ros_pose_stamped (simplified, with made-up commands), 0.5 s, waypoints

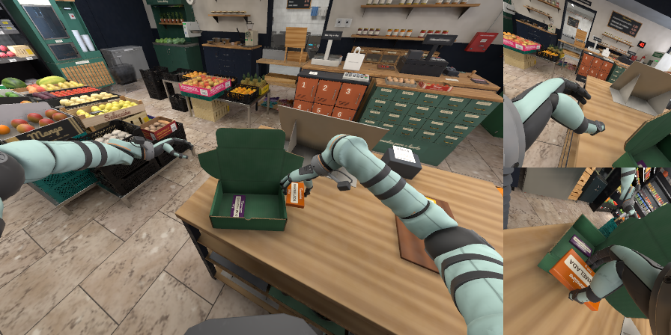R 467 -171 987, -1 -1 -100, 26 97 -1, 49, tips 13 7 104, 18 69 105, 3 69 105. L 649 203 1034, -9 -90 -42, -99 10 0, 48, tips 13 -9 105, 18 -70 105, 4 -69 105. Base. Camera 126 -5 1417, 74 -5 -67, -6 -100 1
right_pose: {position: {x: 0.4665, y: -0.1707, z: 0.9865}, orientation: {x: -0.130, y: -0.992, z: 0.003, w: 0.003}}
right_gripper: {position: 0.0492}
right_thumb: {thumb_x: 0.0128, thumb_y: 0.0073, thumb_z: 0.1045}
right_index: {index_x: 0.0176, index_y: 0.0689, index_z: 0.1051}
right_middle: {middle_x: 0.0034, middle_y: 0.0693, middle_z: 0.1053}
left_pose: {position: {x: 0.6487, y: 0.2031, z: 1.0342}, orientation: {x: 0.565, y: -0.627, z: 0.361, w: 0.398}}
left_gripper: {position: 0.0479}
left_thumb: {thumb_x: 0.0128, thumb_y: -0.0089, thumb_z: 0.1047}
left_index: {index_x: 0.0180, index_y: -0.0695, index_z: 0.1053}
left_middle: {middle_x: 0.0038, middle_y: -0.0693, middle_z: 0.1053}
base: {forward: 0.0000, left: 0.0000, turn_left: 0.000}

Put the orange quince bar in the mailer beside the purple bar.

right_pose: {position: {x: 0.4884, y: -0.0684, z: 0.9587}, orientation: {x: -0.056, y: -0.998, z: 0.002, w: -0.001}}
right_gripper: {position: 0.0345}
right_thumb: {thumb_x: 0.0139, thumb_y: 0.0323, thumb_z: 0.1007}
right_index: {index_x: 0.0172, index_y: 0.0528, index_z: 0.1023}
right_middle: {middle_x: 0.0036, middle_y: 0.0606, middle_z: 0.1038}
left_pose: {position: {x: 0.6488, y: 0.2043, z: 1.0341}, orientation: {x: 0.565, y: -0.627, z: 0.360, w: 0.398}}
left_gripper: {position: 0.0482}
left_thumb: {thumb_x: 0.0129, thumb_y: -0.0093, thumb_z: 0.1047}
left_index: {index_x: 0.0180, index_y: -0.0697, index_z: 0.1053}
left_middle: {middle_x: 0.0038, middle_y: -0.0694, middle_z: 0.1054}
base: {forward: 0.0000, left: -0.0001, turn_left: 0.000}
